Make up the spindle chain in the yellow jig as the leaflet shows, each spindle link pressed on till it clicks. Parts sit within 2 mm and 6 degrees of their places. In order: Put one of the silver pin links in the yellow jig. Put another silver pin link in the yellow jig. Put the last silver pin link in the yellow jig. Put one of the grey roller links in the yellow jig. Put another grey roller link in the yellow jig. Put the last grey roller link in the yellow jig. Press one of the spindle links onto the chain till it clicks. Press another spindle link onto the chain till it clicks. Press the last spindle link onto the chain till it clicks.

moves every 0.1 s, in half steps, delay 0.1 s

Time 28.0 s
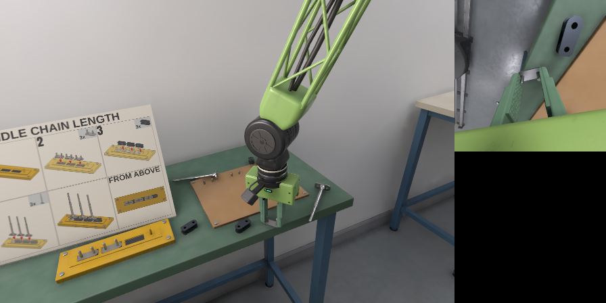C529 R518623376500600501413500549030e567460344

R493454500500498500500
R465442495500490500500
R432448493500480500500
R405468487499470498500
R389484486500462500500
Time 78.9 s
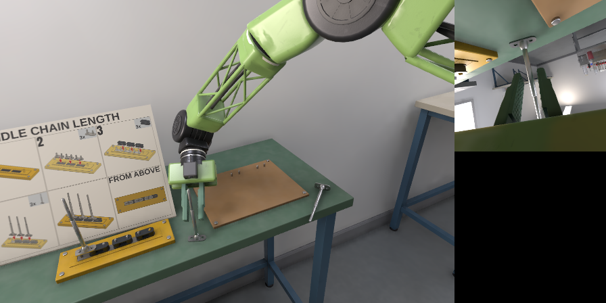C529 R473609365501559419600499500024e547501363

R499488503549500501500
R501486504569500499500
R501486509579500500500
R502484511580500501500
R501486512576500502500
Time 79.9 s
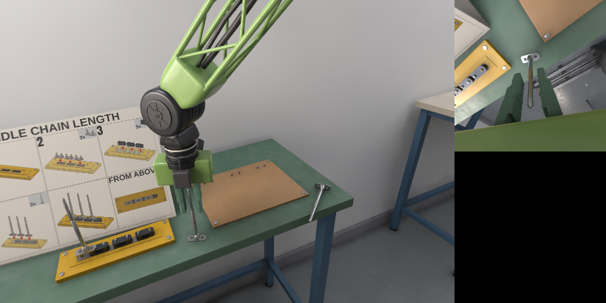C529 R473603368500600500600500500024e553466331

R500500500
hold
hold
hold
hold
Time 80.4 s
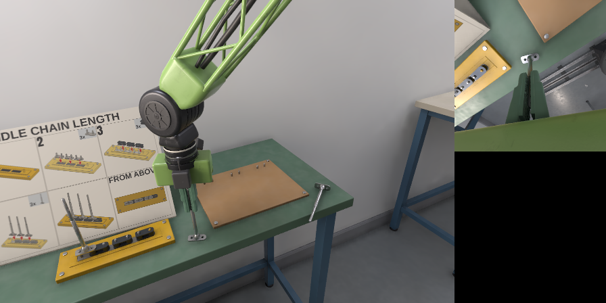C529 R473603368501600500600499500005e553466330

hold
R497476499
R492452498500498500500
R465438495501490502500
R430444492500480500500
R397464487500474500500
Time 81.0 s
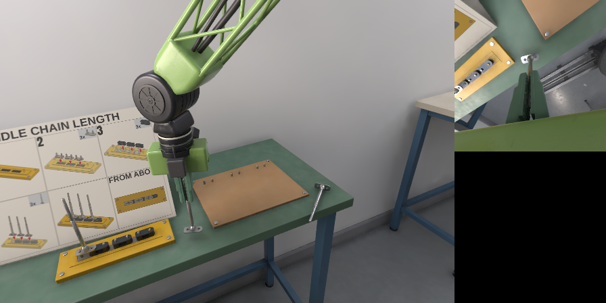C529 R470595367500600500600500503005e555463328

R381484484500472500500
R372498482501472502500
R378502484501472502500
R393504485501474502500
R410508488501480502500
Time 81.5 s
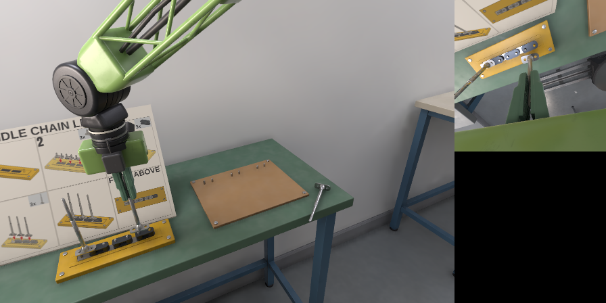C529 R440589363501600501596499528005e539481325

R437516492501488502500
R461520495
R483514500
hold
hold
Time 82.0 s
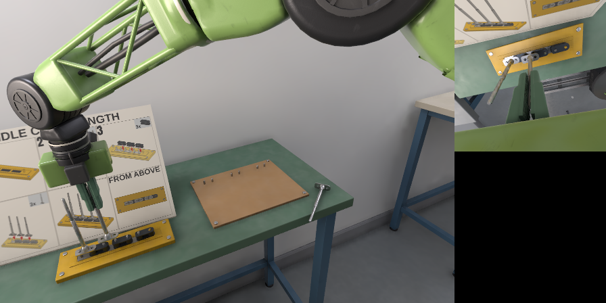C529 R425593362500600501593499537005e529496324

hold
R500508500
R502512499
R502514499
R502512499
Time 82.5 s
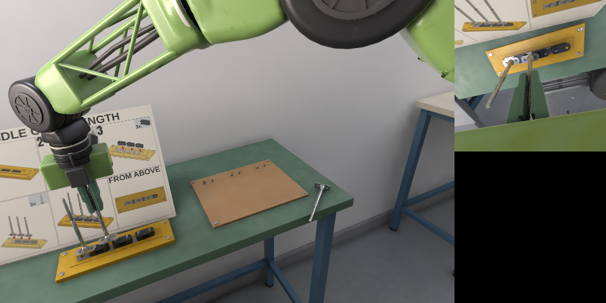C529 R425595361500600501593500537005e529496324

R500514500
R500516500
R500518500
R500524500
R500526500
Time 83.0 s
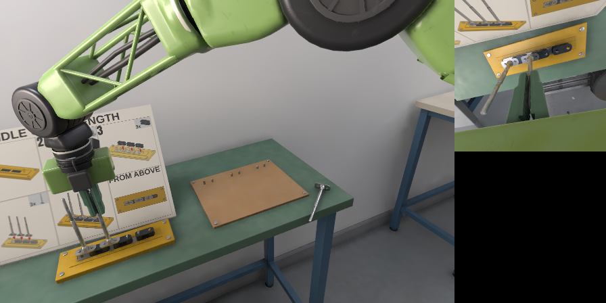C529 R425596361500600501593500537005e529497324

R499528503
hold
hold
R500528500
hold
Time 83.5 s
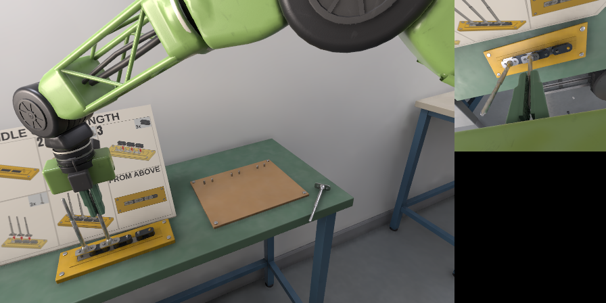C529 R425596361500600501593500537005e529497325

hold
R498516501
R498506501499500498518
R501504502
hold
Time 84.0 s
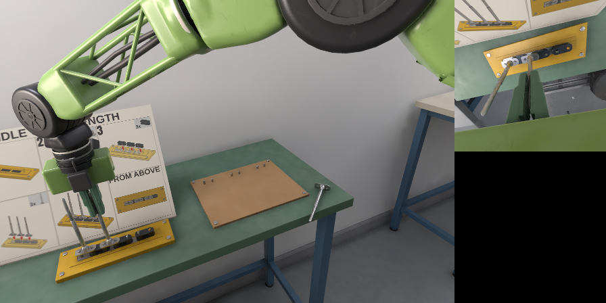C529 R425596361500600501593500537005e529497325

R500502500
R498494501
R500474500
R500450500
R504418499
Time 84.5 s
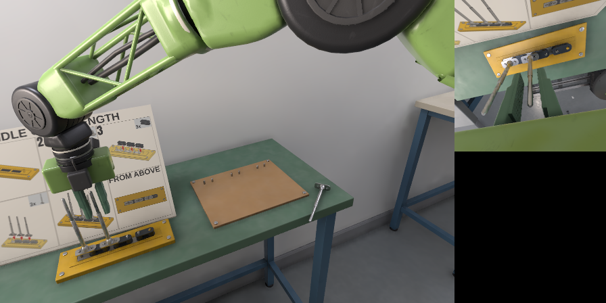C529 R425593362500600501593500537024e530495324

R515410504500504500500
R552444516500514500500
R589496529499524498500
R610530534501530494500
R614540534504532492500
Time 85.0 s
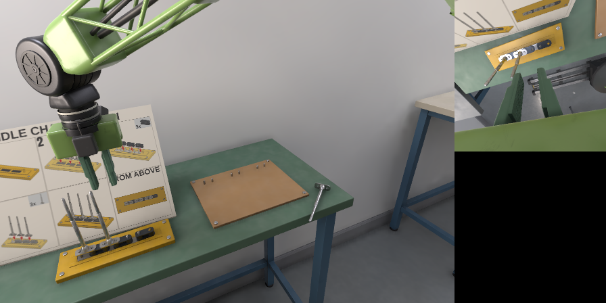C529 R435581365500600501596500528024e538482325

R617544534508530490500
R618544536509528489500
R618542536514528488500
R620542535517528486500
R622538534518526488500
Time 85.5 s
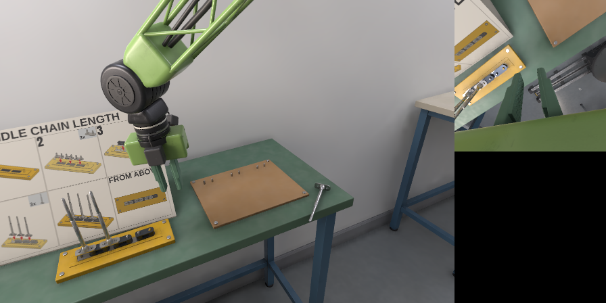C529 R467592374509599507600491500024e551468329

R622538534520524487500
R623532533523522487500
R621532529523522487500
R622530531524522489500
R623528533528520491500
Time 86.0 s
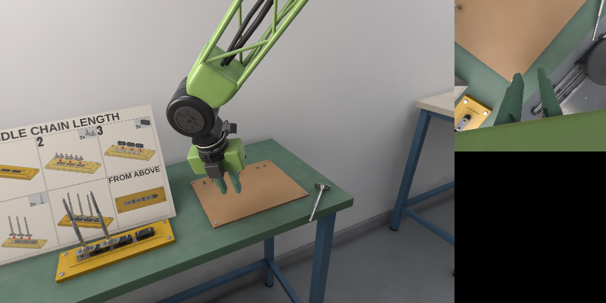C529 R499602382523595521595483476024e559460332

R622526531529516493500
R621522529530516494500
R616522528529514497500
R609522525530510501500
R596520520528506503500
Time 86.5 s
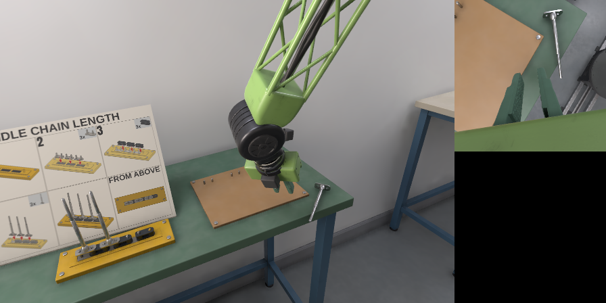C529 R532608390532586540589487457024e566456335

R579520514523504506500
R556524511516504506500
R534522508511502505500
R515516504
hold
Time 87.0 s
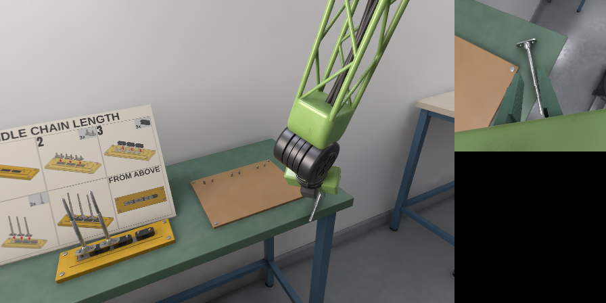C529 R551614394529579553588500452024e568456338

hold
hold
R502512506502500499491
R505524511
R505532511
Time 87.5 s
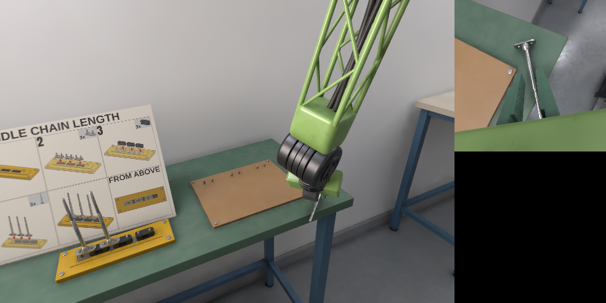C529 R552617395530578554588500452015e566459340

R507530510
R504524507
R502514503
hold
hold
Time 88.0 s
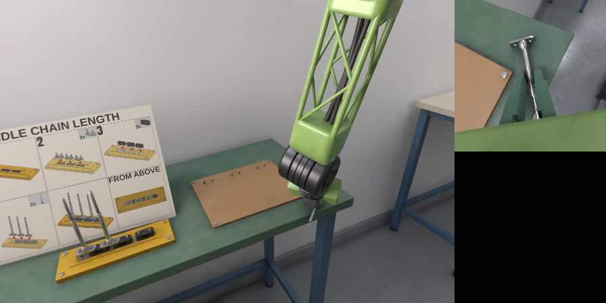C529 R553622396530578554588500452015e564462343

R499500503500500500485
hold
R500500500
hold
hold
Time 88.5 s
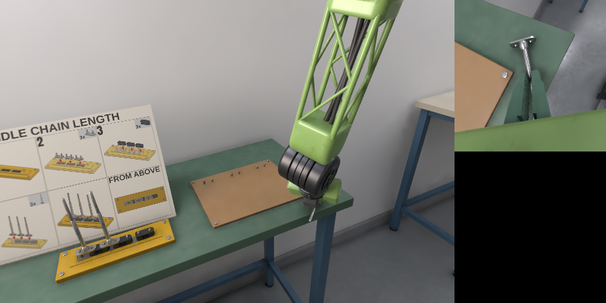C529 R552622397530578554588500452007e564462343

hold
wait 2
R496474498
R489450495496500501500
R472444483484498501500
R452454475474496501500
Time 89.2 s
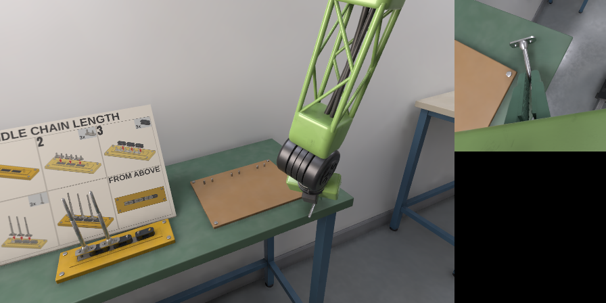C529 R551617396529579554588500452007e566458341

R441464470467494501500
R440476468463494503500
R439486471463494503500
R438488469462492504500
R438490469460492505500
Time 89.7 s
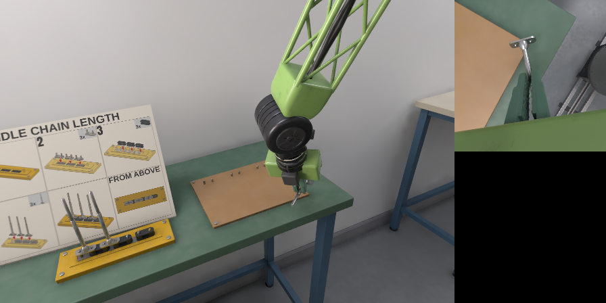C529 R537609388527591531590488458007e572452337

R437492470458492506500
R431492469457492507500
R426490465452490511500
R419488463447490511500
R407488459441488513500
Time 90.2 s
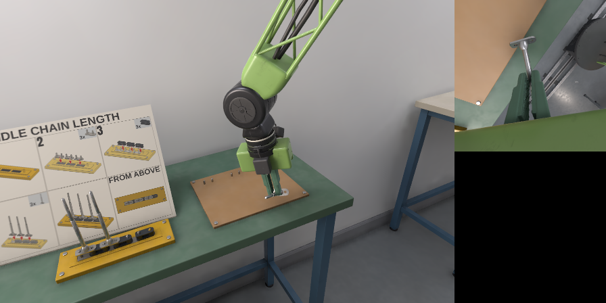C529 R520605380520598496594480472007e570455342

R395486455435486518500
R390486456431488523500
R390488459429488524500
R395494462432490524500
R403502464438492523500
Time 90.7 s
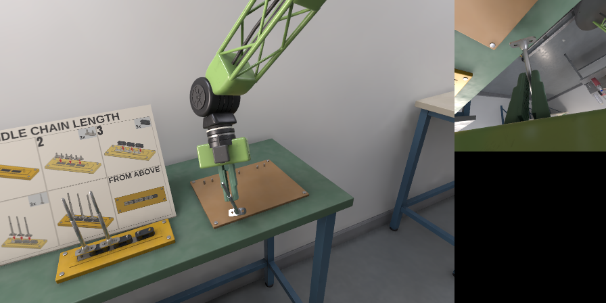C529 R490601368508580440599488497007e557480356

R419514470452496518500
R434528474467498512500
R459536482483500507500
R482538491
R496524498498500501500
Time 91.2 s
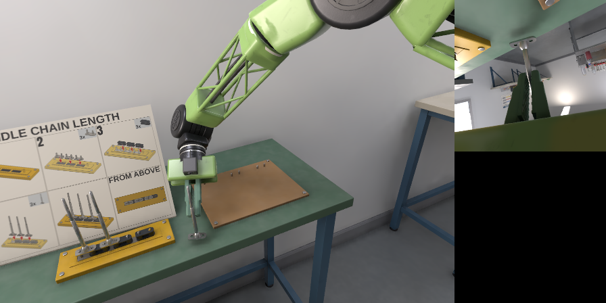C529 R473606362502558419600500502007e547497361

R500510500
R502502499
hold
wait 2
R500502500500500500517
hold
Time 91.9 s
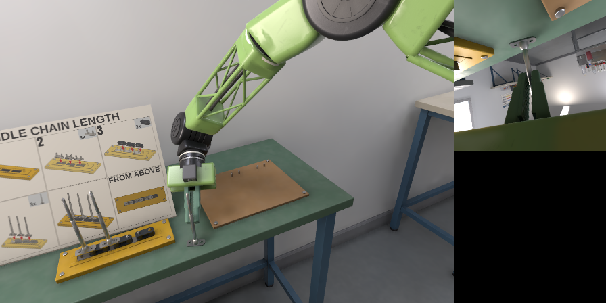C529 R473609361501558418600500502007e546500362

hold
hold
hold
hold
R500498500507500500500
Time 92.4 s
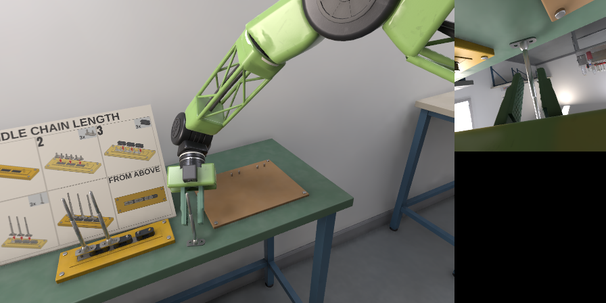C529 R473609361501558418600500502024e546500362

R501494502524500500500
R501488502549500501500
R499484506570500501500
R500486510580500501500
R500486510580500501500
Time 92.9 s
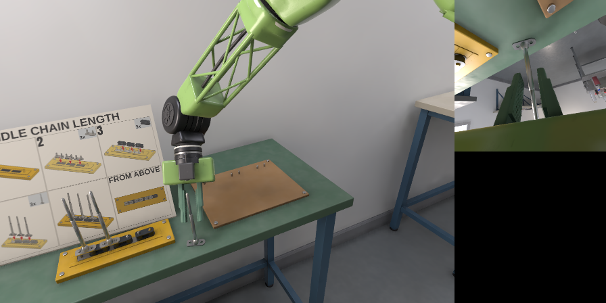C529 R473607362501588452600500502024e550479347

R500484510576500502500
R498482508564500502500
R499484506549498501500
R501492504527498501500
R498498501510500500476
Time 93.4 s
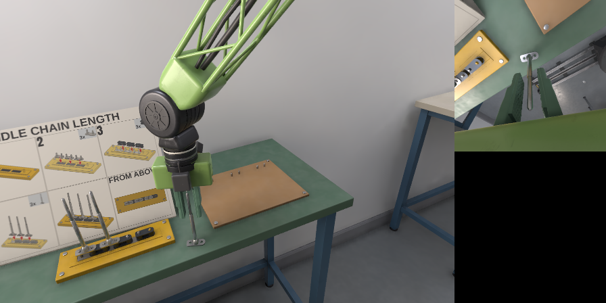C529 R473603364500600498600500502024e553466330

hold
hold
hold
hold
hold
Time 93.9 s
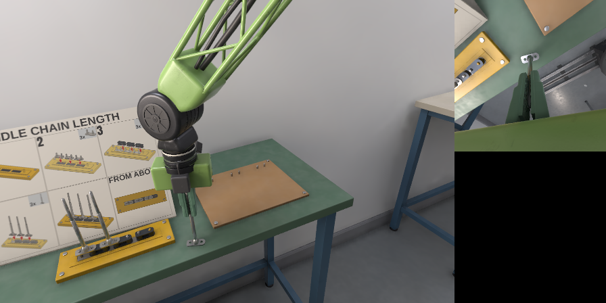C529 R473603364500600500600500502005e553465328

hold
hold
R500474500
R491450501500496500500
R462436501500486500500
R426444504502476499500
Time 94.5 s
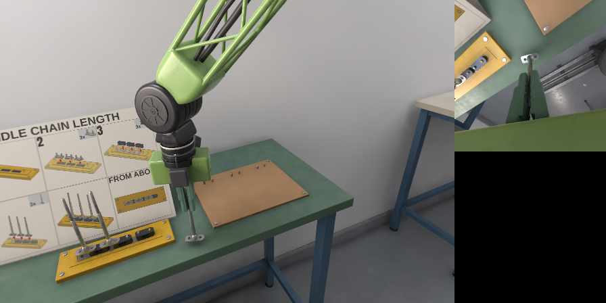C529 R472598364500600500600500503005e555463327

R395464506502468499500
R384484506500466500500
R389504507500470500500
R407508505499476503500
R435514503499484503500
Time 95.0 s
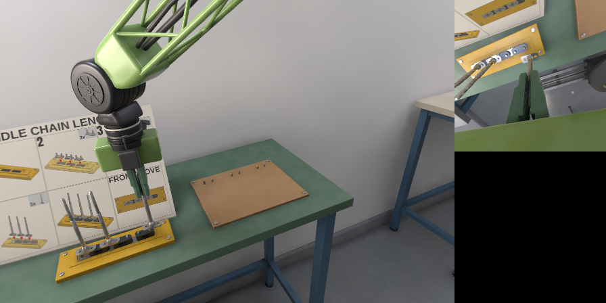C529 R444590366501600500595499531005e540480327

R459522504501492502500
R481518501
hold
hold
hold
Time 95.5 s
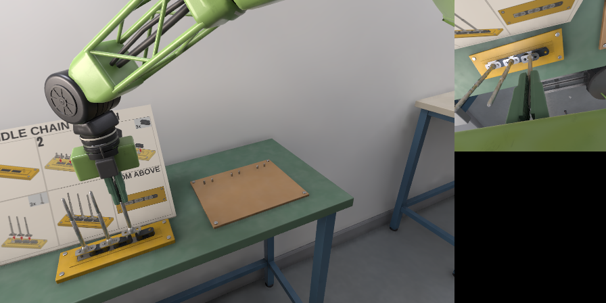C529 R437593366500600501593500536005e536486327

hold
hold
R500504500500498500500
R500508500
R500512500
R500512500
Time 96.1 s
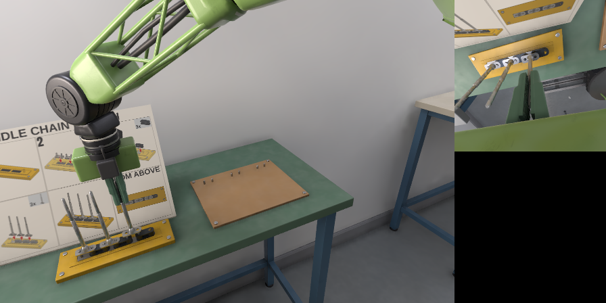C529 R437594366500600501593500537005e536486327

R500514500
R500516500
R501516502
R501522502
R500526500
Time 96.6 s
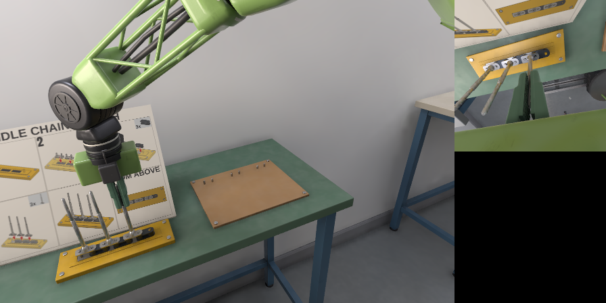C529 R437596366500600501593500537005e536487328

R498526501
hold
hold
R500514500
R500504500500500500518
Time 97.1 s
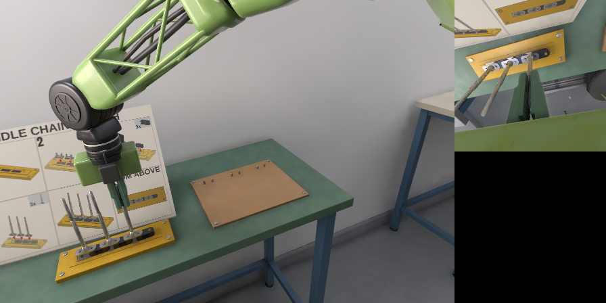C529 R437596366500600500593500537005e536488328

R500502500
hold
hold
R498496501
R500474500
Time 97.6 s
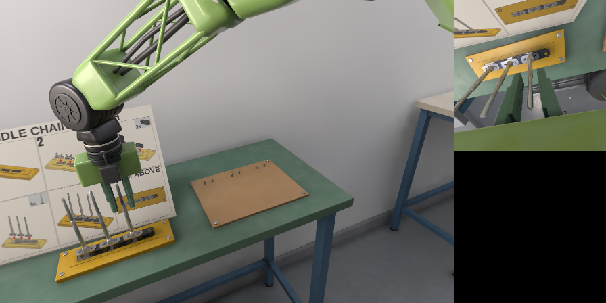C529 R437597366500600500593500537024e536487328

R503450501500500500526
R509420496
R520402491
R549400479
R576414470
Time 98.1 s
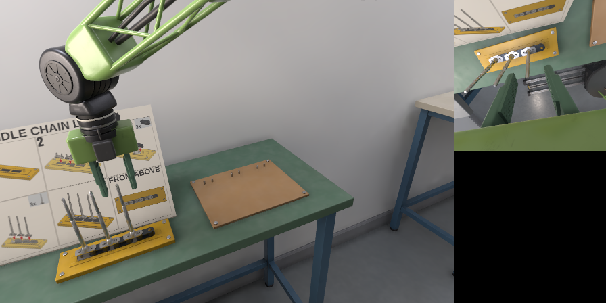C529 R440578365500600500593500537050e544474324

R581434467
R572450471
R555466477
R540476485
R520488491
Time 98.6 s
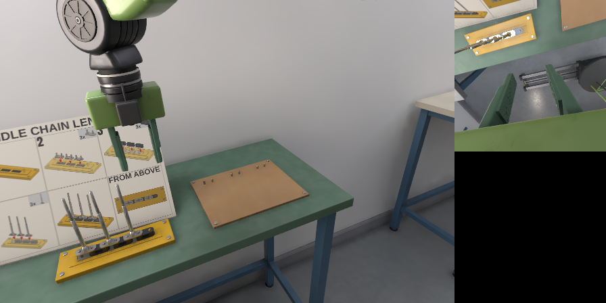C529 R458564358499600500593500537050e559455319

R508498497
R500500500
hold
hold
hold
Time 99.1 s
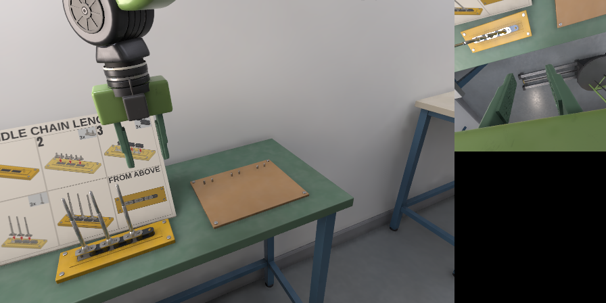C529 R460563357500600500593500537050e559454318

hold
hold
hold
hold
hold
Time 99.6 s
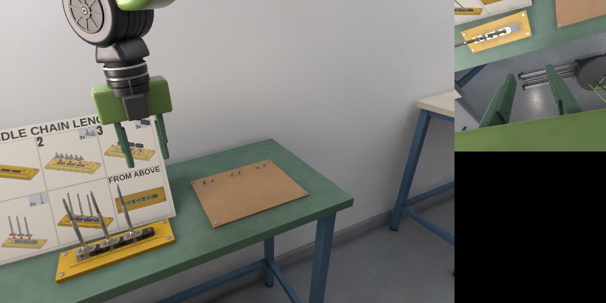C529 R460563357500600500593500537050e559454318

hold
hold
hold
hold
hold
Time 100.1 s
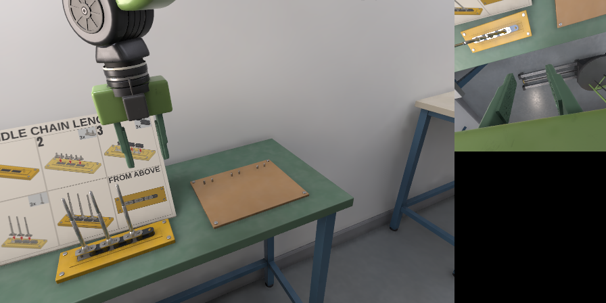C529 R460563357500600500593500537050e559454318

done
